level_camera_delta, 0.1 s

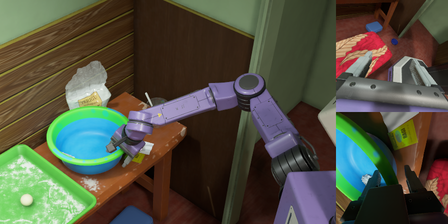R -113 1157 1175, -36 90 24, 76 43 -48, 61. L 12 1109 585, 15 57 80, 96 -27 1, 94. Camera 1713, 3 63 77, 100 -4 0

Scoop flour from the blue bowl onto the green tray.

R504488498500500500500 L500500500
